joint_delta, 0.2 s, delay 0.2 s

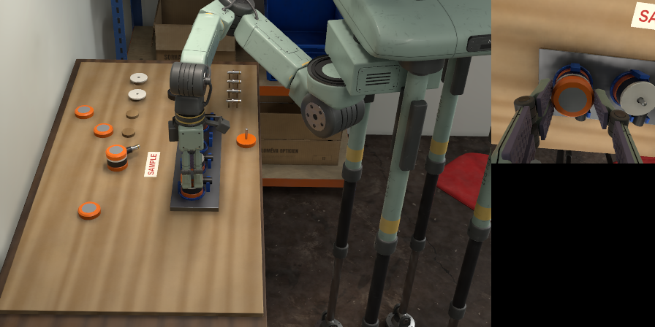R joints 63 108 -73 131 -66 91 -104, 560 44 884, 0 0 -100, -9 -100 0, 48. Torso joints 574. Base. Camera 718 1360 1932, -17 -77 -61, -98 19 2

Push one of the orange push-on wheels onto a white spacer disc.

R498491480508481489504491 B500500500
